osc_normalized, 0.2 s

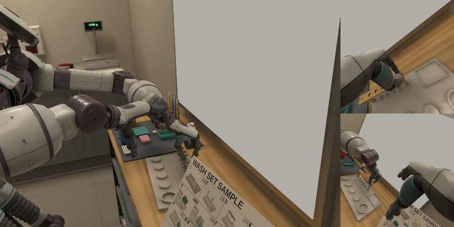R 568 -373 349, 39 25 -88, 75 46 47, 119, tips 21 -14 152, 30 130 154, 6 130 155. L 748 -120 116, 1 0 -100, -100 -2 -1, 8, tips 20 -39 153, 25 -79 155, 9 -55 87. Base. Camera 488 -1261 762, 16 92 -36, 98 -19 -5

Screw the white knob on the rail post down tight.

[0.000, 0.000, 0.000, 0.000, 0.000, 0.000, -1.00, 0.000, 0.000, 0.000, 0.000, 0.000, 0.000, 0.000, 0.000, 0.000, 0.000, 0.000, 0.000, 0.000, 0.000, 0.000, 1.00, -0.014, -0.014, -0.004, 0.010, 0.011, -0.005, 0.000, 0.000, 0.000, 0.000, 0.000, 0.000]
